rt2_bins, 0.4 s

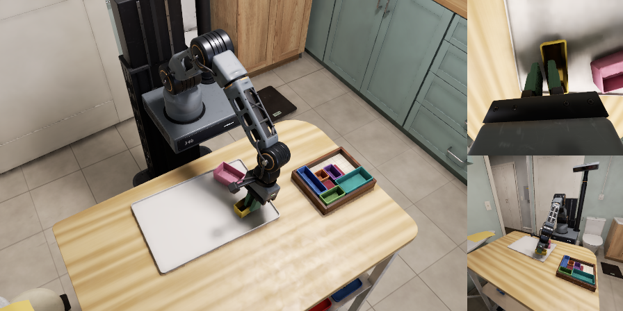R 569 -31 907, 1 -33 -94, -99 -13 3, 14. Base. Camera 1104 -433 1930, -54 34 -77, 53 85 0

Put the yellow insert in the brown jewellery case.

0 128 128 128 128 128 128 255 128 128 128
